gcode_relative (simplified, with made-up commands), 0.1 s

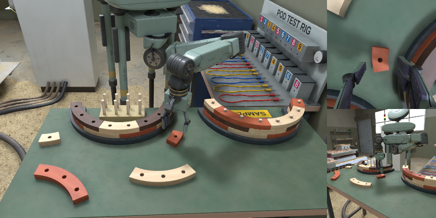R 623 -108 49, 0 0 -100, -80 -60 0, 67. Base. Camera 1244 -490 636, -72 38 -58, 44 90 4

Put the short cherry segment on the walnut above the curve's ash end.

G91 G1 X0.2 Y0.4 Z-2.5 A-0.1 B0.1 C0.3 S66.9
